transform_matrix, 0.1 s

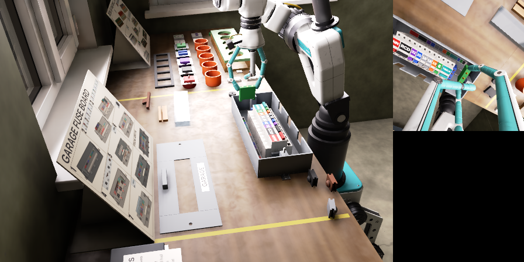R 371 117 129, 1 0 -100, 1 -100 0, 59, tips 0 39 171, 30 17 200, -29 17 201. Base. Camera 633 1120 666, -7 -83 -56, -99 12 -6
matrix: 1.000 0.005 0.006 0.371 0.005 -1.000 0.002 0.117 0.006 -0.002 -1.000 0.129; gripper: 0.059; thumb: 0.000 0.039 0.171; index: 0.030 0.017 0.200; middle: -0.029 0.017 0.201
base: 0.000 0.000 0.000

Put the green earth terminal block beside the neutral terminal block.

matrix: 1.000 -0.003 0.000 0.340 -0.003 -1.000 -0.005 0.125 0.000 0.005 -1.000 0.098; gripper: 0.044; index: 0.017 0.015 0.198; middle: -0.016 0.016 0.198
